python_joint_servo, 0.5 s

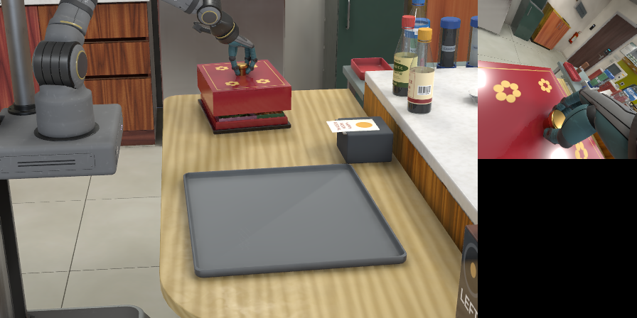R joints -75 40 -51 96 63 26 -39, 498 323 130, 2 2 -100, 86 52 3, 15, tips 13 23 104, 20 51 106, 5 50 105. Torso joints 477. Base. Camera 338 -1766 745, 6 92 -39, 100 -8 -1
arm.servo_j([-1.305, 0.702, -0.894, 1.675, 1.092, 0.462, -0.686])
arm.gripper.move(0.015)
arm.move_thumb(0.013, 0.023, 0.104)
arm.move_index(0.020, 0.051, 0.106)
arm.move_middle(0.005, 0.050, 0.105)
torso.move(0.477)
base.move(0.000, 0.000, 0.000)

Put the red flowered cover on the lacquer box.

arm.servo_j([-1.274, 0.713, -0.846, 1.686, 1.128, 0.426, -0.729])
arm.gripper.move(0.000)
arm.move_thumb(0.014, 0.036, 0.100)
arm.move_index(0.019, 0.042, 0.102)
arm.move_middle(0.005, 0.046, 0.103)
